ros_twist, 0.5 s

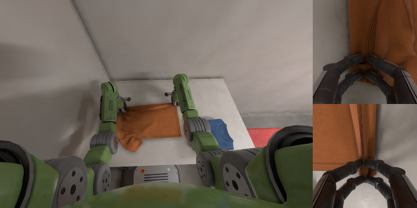R 571 -174 25, 0 0 -100, 100 6 0, 0, tips 19 -10 145, 18 7 144, -18 8 144, -18 -8 144. L 535 226 19, 0 -7 -100, -100 -7 0, 6, tips 19 11 146, 18 -11 146, -18 -11 145, -18 9 146. Base. Head -3 58. Camera 102 -4 779, 53 -3 -85, -5 -100 0

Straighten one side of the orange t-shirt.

right_twist: {linear: {x: 0.000, y: 0.000, z: 0.000}, angular: {x: 0.00, y: 0.00, z: 0.00}}
right_gripper: {position: 0.000}
right_thumb: {thumb_x: 0.000, thumb_y: 0.000, thumb_z: 0.000}
right_index: {index_x: 0.000, index_y: 0.000, index_z: 0.000}
right_middle: {middle_x: 0.000, middle_y: 0.000, middle_z: 0.000}
right_ring: {ring_x: 0.000, ring_y: 0.000, ring_z: 0.000}
left_twist: {linear: {x: 0.000, y: 0.002, z: 0.009}, angular: {x: -0.11, y: 0.00, z: 0.00}}
left_gripper: {position: 0.007}
left_thumb: {thumb_x: 0.000, thumb_y: 0.000, thumb_z: 0.000}
left_index: {index_x: 0.000, index_y: 0.000, index_z: 0.000}
left_middle: {middle_x: 0.000, middle_y: 0.000, middle_z: 0.000}
left_ring: {ring_x: 0.000, ring_y: 0.000, ring_z: 0.000}
cmd_vel: {linear: {x: 0.000, y: 0.000}, angular: {z: 0.000}}
head: {pan: 0.00, tilt: 0.00}
